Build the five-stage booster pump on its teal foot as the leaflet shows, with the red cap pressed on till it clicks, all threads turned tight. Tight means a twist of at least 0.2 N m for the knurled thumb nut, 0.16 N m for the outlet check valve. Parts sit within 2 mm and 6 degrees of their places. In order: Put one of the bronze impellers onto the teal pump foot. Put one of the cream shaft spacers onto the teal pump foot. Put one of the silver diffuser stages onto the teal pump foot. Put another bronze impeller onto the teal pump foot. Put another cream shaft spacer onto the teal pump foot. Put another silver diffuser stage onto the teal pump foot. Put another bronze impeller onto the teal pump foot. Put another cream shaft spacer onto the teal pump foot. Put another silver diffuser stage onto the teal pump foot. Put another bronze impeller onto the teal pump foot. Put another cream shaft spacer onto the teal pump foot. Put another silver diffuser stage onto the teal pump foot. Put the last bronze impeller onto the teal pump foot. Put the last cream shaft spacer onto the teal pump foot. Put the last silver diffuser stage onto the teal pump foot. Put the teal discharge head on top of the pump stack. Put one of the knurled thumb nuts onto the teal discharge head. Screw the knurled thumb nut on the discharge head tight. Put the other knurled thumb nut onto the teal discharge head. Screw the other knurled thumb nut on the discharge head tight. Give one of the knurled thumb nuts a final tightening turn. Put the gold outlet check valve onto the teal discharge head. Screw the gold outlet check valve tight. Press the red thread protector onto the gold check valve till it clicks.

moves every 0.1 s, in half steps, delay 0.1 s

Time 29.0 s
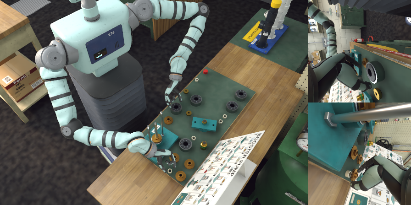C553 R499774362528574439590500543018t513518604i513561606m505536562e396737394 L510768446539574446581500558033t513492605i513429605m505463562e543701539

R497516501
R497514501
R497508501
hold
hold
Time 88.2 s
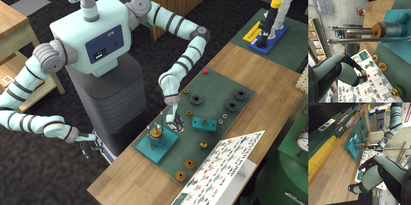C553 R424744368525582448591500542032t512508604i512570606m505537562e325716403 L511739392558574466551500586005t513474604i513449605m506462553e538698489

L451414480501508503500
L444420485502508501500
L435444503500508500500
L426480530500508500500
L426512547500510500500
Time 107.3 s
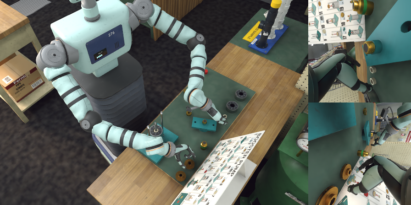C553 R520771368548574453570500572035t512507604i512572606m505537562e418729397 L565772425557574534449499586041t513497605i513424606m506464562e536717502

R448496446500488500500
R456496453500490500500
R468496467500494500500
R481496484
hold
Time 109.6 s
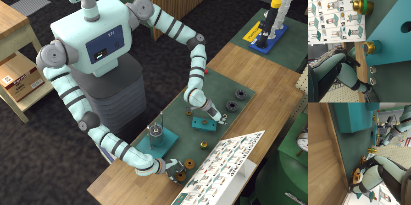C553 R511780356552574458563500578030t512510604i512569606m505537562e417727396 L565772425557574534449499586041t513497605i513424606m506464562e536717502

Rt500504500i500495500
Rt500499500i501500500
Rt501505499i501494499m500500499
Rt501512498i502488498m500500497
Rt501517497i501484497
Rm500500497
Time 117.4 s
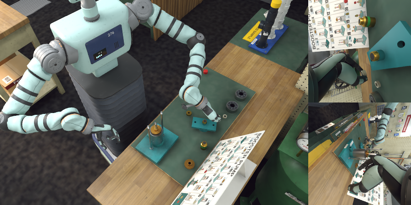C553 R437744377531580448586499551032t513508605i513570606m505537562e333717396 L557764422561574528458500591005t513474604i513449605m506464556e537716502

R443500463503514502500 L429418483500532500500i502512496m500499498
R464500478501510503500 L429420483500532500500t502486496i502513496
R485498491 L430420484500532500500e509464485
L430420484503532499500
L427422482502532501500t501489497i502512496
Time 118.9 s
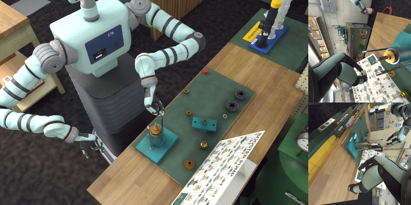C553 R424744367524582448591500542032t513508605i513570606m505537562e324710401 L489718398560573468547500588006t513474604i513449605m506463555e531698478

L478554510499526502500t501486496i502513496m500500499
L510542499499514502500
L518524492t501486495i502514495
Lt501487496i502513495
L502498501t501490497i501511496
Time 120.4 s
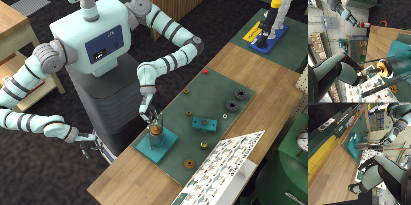C553 R424744368524582448591500542032t513508605i513570606m505537562e324710401 L485731397552575458562502579006t513474604i513448606m506463553e531706482

L501522503t501494498i501506498
L499528502t501496499i501505499m499500501
L499532502i501504498m499500502e497516505
L500536504t500494499i501506498m500500503e496518507
L500528504t500493499i501507498m500500501e496516507
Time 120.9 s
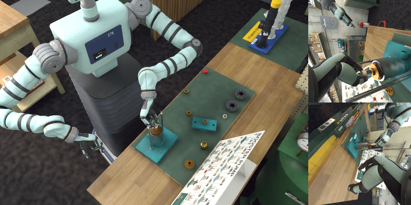C553 R424744368524582448591500542032t513508605i513570606m505537562e324710401 L485739396552575458562502579006t513475604i513448605m505463554e530710483

L501516503t501489497i502511497
L501506503t501485495i502514495m500500499
Lt501488496i501512496m500500498
Lt501491497i501509497
Lt501493498i501508498m500499499
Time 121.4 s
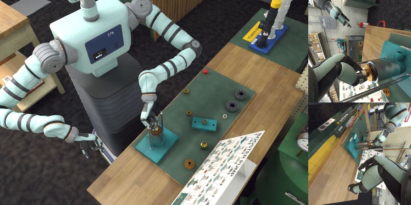C553 R424744368524582448591500542032t513508605i513570606m505537562e324710401 L485743397552575458562502579005t512474604i513449605m505463554e530713484

Lt501493498i501507498
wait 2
Lt501493499
Lm500501501
Li501507498
Lt502494498i501505498
Lt501496499i500504499m500500501
Lt501497499i500503499m500500502
L501498503t501495499i501505499m500500503
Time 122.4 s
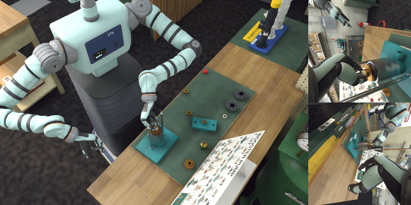C553 R424744368524582448591500542032t513508605i513570606m505537562e324710401 L485743397552575458562502579006t513474605i513448605m506463554e530713484

Lm500500501
L500498504t500498500i500502500m500500499
L499496506t500501500i500499500
L491492511t500502500i500499500
L484488519t500502500i500498500
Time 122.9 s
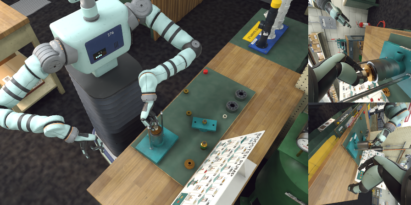C553 R424744368524582448591500542032t513508605i513570606m505537562e324710401 L485743397552575458562502579008t512475605i513447606m506463555e530713484

L480480537500498500500t501503500i500498500
L482476557500496500500t501507500i500492500m500501502
L516492570500494500500t500512500i500488500m500500504
L553510578500490500500t500512500i500487500
L574520579500488500500m500500505
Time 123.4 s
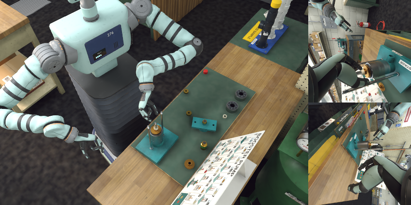C553 R423744367525582448591499542032t513508605i513570606m505537562e324710401 L485740410553575459559502581021t513484605i513437606m506464558e532714489

L583524572500488500500
L588524564501488498500e533480597
L589524553501488498500e527470591
L594526542503488499500m500500501
L599528533503488499500
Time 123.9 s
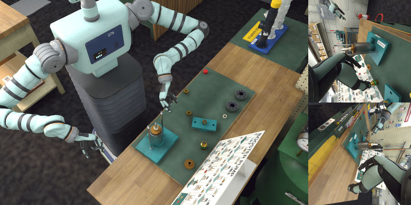C553 R424744368524582448591500542032t513508605i513570606m505537562e324710401 L508747427557575466550502587030t513490605i513431606m506464562e542711516

L602530528500488500500
L601528525500490500500
L600526527501490498500
L600526527501488498500
L601528525500488500500
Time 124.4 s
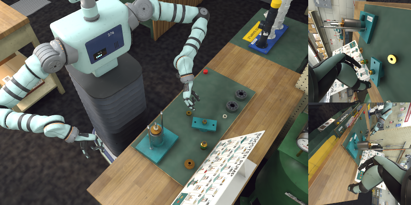C553 R424744368524582448591500542032t513508605i513570606m505537562e324710401 L536755435561575473541500591031t513491605i513431606m506464562e544704533

L599528526500490500500
L599526526500490500500
L599526526501488498500
L599528526499488497500
L595526524498490499500
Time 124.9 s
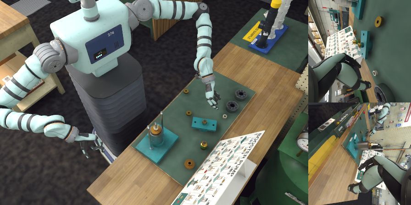C553 R424744368524582448591500542032t513508605i513570606m505537562e324710401 L564764441563575479531500595031t513491605i513431606m506464562e543701539

L577520520500492500500
L555512514501494498500
L528504507
L507500504500498500500
hold
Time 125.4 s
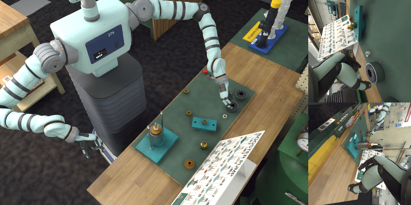C553 R424744368524582448591500542032t513508605i513570606m505537562e324710401 L580769445564574483526500597031t513491605i513431606m506464562e544700538

hold
hold
R499498502
hold
L496498500
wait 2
L499496502
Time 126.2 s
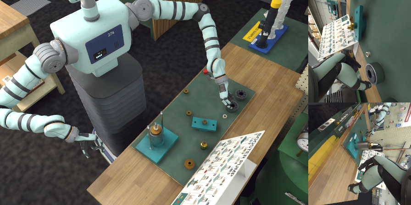C553 R424744368524582448591500542032t513508605i513570606m505537562e324710401 L579769445564575483526500597031t513491605i513431606m506464562e544701538

hold
Lt500503500i500496500
Lt500509500i500491500
Lt500510500i500490500
hold
L499500502
L501510503
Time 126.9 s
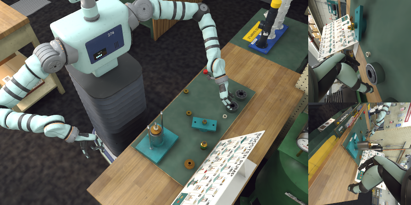C553 R424744368524582448591500542032t513508605i513570606m505537562e324710401 L579769445564575483526500597045t513500605i513420606m506464562e544701538

L502518504
L502520504
L501518503501500498500
L499518502
L499514502
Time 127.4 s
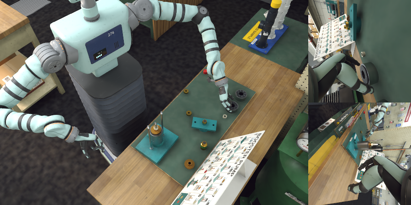C553 R424744368524582448591500542032t513508605i513570606m505537562e324710401 L580774445565574483526499597047t513501605i513420606m506464562e543704537

L499506502
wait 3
Lt500496500i500503500
hold
hold
Lt500497500i500502500
Lt500497500i500502500
Lt500497500i500502500
Lt500497500i500502500
Lt500497500
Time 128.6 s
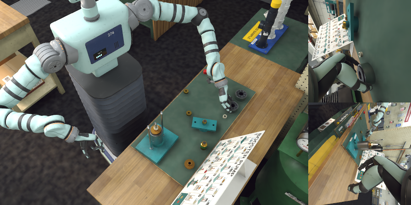C553 R424744368524582448591500542032t513508605i513570606m505537562e324710401 L580776445565574483526499597037t513494605i513425606m506464562e542706536

Lt500498500
Lt500489500i500511500m500500498
Lt501479498i501521499m500500497
Lt501476497i501524498
Lt501476496i502524497m500500497
Lt501476496m500500497
L500488500
L500470500m500500497
L488450497
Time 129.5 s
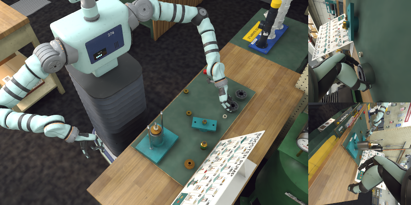C553 R424744368524582448591500542032t513508605i513570606m505537562e324710401 L580775445565574483526499597034t513492605i513427606m506464557e542706536

L465434493498502499500e508458510
L441434486498506499500m500500498e507462509
L421446481500508500500
L409456474500508500500
L404458473500508500500m500499499
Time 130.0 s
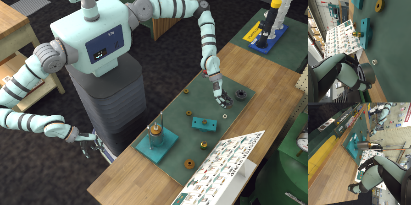C553 R424744368524582448591500542032t513508605i513570606m505537562e324710401 L568761442564574481529500596034t513492605i513427606m506464554e544697539

L404458473500508500500
L406460474500508500500
L406460474500508500500
L406460474500510500500
L406460474502510501500
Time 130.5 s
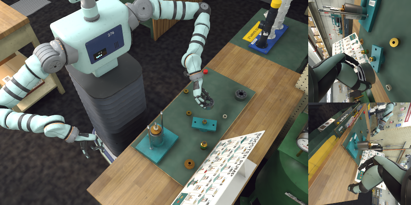C553 R424744368524582448591500542032t513508605i513570606m505537562e324710401 L543751434563574476536500593035t513492605i513427606m506463553e545698534

L406460474502508501500
L406458474499508502500
L406458474499508502500e497508431
L408460475500508500500e495506422
L407460477500510500500e488508418
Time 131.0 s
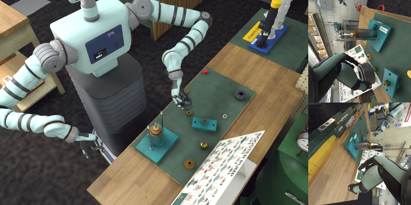C553 R424744368524582448591500542032t513508605i513570606m505537562e324710401 L517740427560574472543499590035t513492605i513427606m506463553e545702519

L405460476500510500500e482508413
L406458474500508500500e475502406
L406460474500508500500e470496403
L408460475500508500500
L407458477500508500500
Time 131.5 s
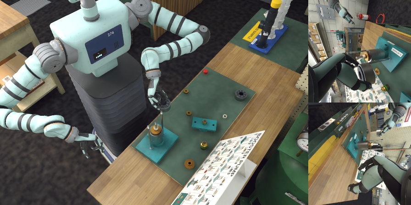C553 R424744368524582448591500542032t513508605i513570606m505537562e324710401 L491730419558574467550499586035t513492605i513427606m506463553e539702494

L408458475499510502500
L434468466497510501500
L480484448500512500500
L521498441500512500500
L550510448499510502500
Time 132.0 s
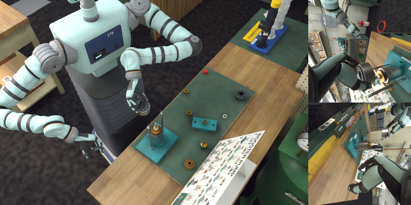C553 R423744367524582448591500542032t513508605i513570606m505537562e324710401 L472722410556574463557499582035t513492605i513427606m506463553e528699474

L558514462
L549512473497502501500
L531508483
L513502494
hold
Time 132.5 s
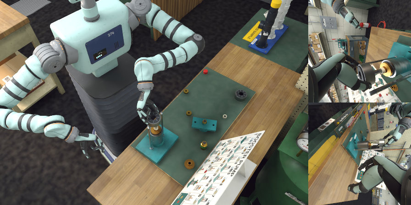C553 R424744368524582448591500542032t513508605i513570606m505537562e324710401 L484726398553575460561499579035t513492605i513427606m506463553e531701479

hold
hold
hold
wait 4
L500494504
hold
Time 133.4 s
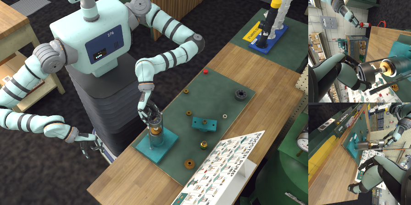C553 R424744368524582448591500542032t513508605i513570606m505537562e324710401 L484726398553574459561499579035t513492605i513427606m506463553e532701480

L500496504
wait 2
L502504504498500496500
L504510505494502494500
L502514504495502497500
L502520504
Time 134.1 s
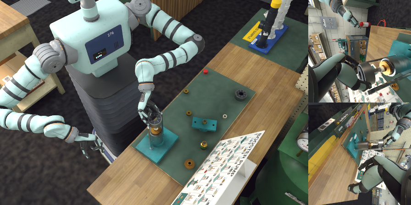C553 R424744368524582448591500542032t513508605i513570606m505537562e324710401 L484727398554573458562499579035t513492605i513427606m506463553e532702480

L501532503t502476496
L501544503
L499552502
L501554503
L501540503
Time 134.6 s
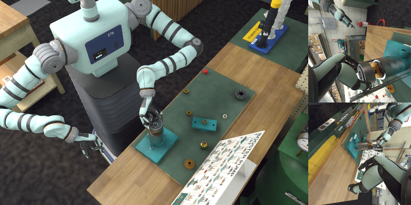C553 R424744368524582448591500542032t513508605i513570606m505537562e324710401 L485738397554572457562500578035t514492605i513427606m506463553e531709483

L500522504
L500508504
hold
hold
hold
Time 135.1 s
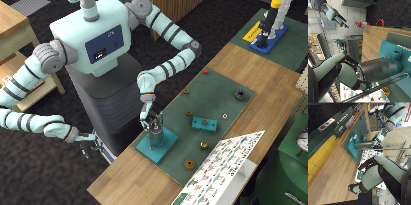C553 R424744368524582448591500542032t513508605i513570606m505537562e324710401 L485744398554572457562500578034t513492605i513427606m506463553e530713484

hold
Lt501488499i501512499
Lt499500500i500501500
Lt500501500i500499500
Lt500501500i500499500
Lt500502500i500499500
hold
L497494505t500502500
L488490512t500503500i500499501
L478476524
L472454535t500504500m500501503
